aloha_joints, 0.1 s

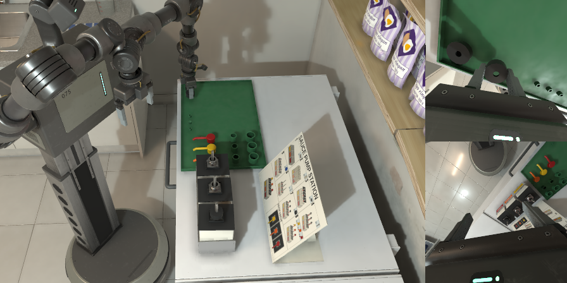R joints 136 -4 -87 112 -68 42 -145, 313 49 542, 0 0 -100, 0 100 0, 110. L joints 24 92 -121 95 7 -3 -41, 34 658 46, 0 0 -100, 77 -64 0, 44. Torso joints 936. Base. Camera 1050 -587 1434, -39 55 -74, 82 58 0
[0.421, 1.609, -2.107, 1.652, 0.119, -0.051, -0.718, 0.40, 2.380, -0.066, -1.526, 1.952, -1.181, 0.726, -2.526, 1.00, 0.936, 0.000, 0.000, 0.000]

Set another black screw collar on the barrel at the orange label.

[0.499, 1.698, -1.981, 1.830, -0.090, -0.152, -0.584, 0.36, 2.380, -0.066, -1.528, 1.950, -1.181, 0.726, -2.529, 1.00, 0.936, 0.000, 0.000, 0.000]
